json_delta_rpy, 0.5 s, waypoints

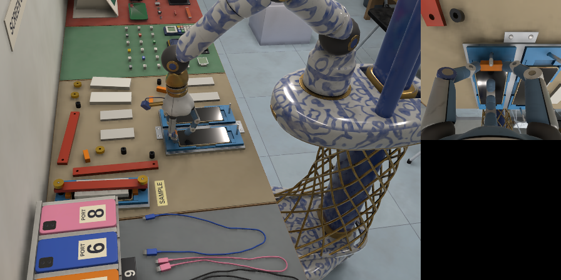R 516 49 43, -6 0 -100, -50 -87 3, 38, tips 0 -29 147, 25 16 147, -19 11 145. Base. Camera 670 1032 892, -19 -73 -66, -98 19 7

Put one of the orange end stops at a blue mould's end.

{"arm": {"position": {"x": -0.7, "y": -0.8, "z": -3.9}, "grip": 0.16, "thumb": {"thumb_x": 0.0, "thumb_y": 5.5, "thumb_z": -1.7}, "index": {"index_x": -4.7, "index_y": -7.3, "index_z": -2.1}, "middle": {"middle_x": 0.2, "middle_y": -0.2, "middle_z": -0.1}}, "base": {"forward": -0.4, "left": 0.8, "turn_left": 0.0}}
